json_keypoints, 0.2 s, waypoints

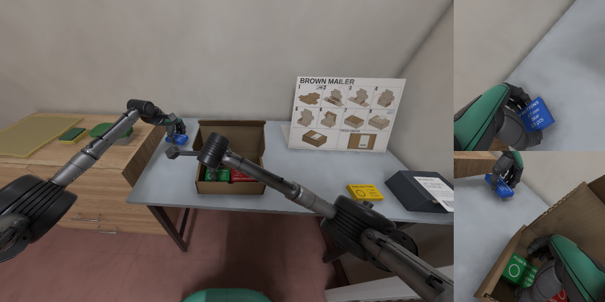R 501 42 50, 1 0 -100, 100 -1 1, 66, tips 15 6 124, 21 87 126, 4 87 125, -13 88 122, -28 89 109. L 695 219 42, 0 -1 -100, -93 36 0, 49, tips 16 -15 124, 21 -80 125, 4 -80 125, -13 -79 122, -28 -77 109. Base. Head 0 34. Camera 158 0 469, 72 0 -69, 0 -100 0
{"right": {"points": [500.4, 41.9, 170.4, 458.0, 42.4, 50.1, 544.2, 41.6, 50.6], "thumb": [15.1, 6.0, 124.3], "index": [20.9, 87.2, 125.7], "middle": [3.6, 87.1, 125.3], "ring": [-12.6, 87.8, 121.8], "little": [-27.9, 89.4, 109.2]}, "left": {"points": [694.5, 219.7, 161.8, 662.4, 231.7, 41.7, 727.0, 206.4, 41.9], "thumb": [15.6, -15.3, 124.5], "index": [21.1, -79.7, 125.5], "middle": [3.8, -79.7, 125.2], "ring": [-12.9, -79.1, 121.6], "little": [-27.8, -77.1, 109.0]}, "base": [0.0, 0.0, 0.000], "head": [-0.002, 0.601]}

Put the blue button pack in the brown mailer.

{"right": {"points": [449.9, 31.8, 220.4, 420.5, 32.6, 100.1, 481.7, 31.6, 100.7], "thumb": [15.1, 20.4, 124.3], "index": [20.9, 75.3, 125.7], "middle": [3.6, 73.5, 125.3], "ring": [-12.6, 74.1, 121.8], "little": [-27.8, 78.8, 109.4]}, "left": {"points": [645.0, 219.7, 221.8, 618.3, 226.7, 101.8, 671.1, 211.5, 101.7], "thumb": [15.5, -26.2, 123.3], "index": [21.0, -73.9, 125.0], "middle": [3.9, -76.6, 124.8], "ring": [-12.6, -77.6, 121.3], "little": [-27.8, -76.9, 109.0]}, "base": [-0.7, 0.0, 0.000], "head": [0.002, 0.589]}
